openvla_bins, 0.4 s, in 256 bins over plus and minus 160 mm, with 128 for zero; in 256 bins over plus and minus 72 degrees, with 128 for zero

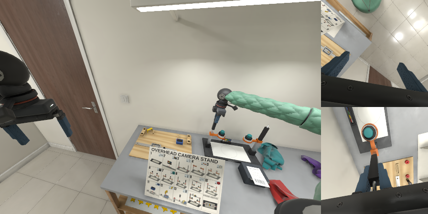R 418 101 806, -1 86 50, -23 49 -84, 17. L -371 96 350, 0 87 50, -96 14 -25, 110. Base. Camera 797, 0 -87 -50

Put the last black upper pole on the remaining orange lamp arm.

129 130 130 128 128 128 0 128 128 128 128 128 128 255 128 128 128
